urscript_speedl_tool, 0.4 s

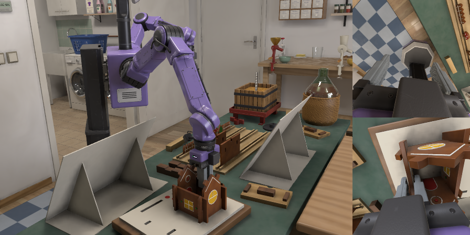R 72 520 966, 0 100 0, -69 0 -72, 17. L 58 315 1880, 0 100 -1, 19 -1 -98, 94. Camera 625, -1 29 96, 100 4 0

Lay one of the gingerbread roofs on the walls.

speedl(in_tool([-0.005, -0.091, -0.119, 0.00, -0.04, 0.30]), a=5) # right
rq_move(209) # right
speedl(in_tool([0.000, 0.000, 0.000, 0.00, 0.00, 0.00]), a=5) # left
rq_move(0) # left
